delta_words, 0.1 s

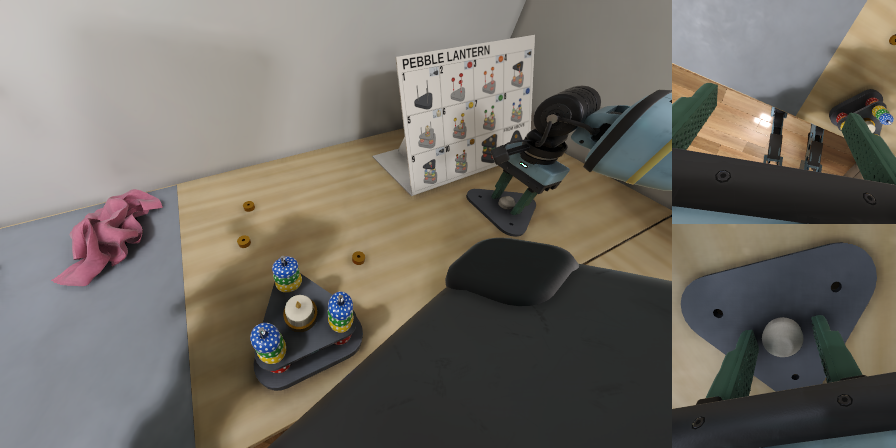R 396 407 435, 1 100 0, -36 1 93, 48. L -375 43 101, 0 100 0, 79 0 62, 110. Base. Head -38 48. Camera 431, 0 75 67, 100 0 0

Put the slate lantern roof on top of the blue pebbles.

R close 40 L right 0 B500500500
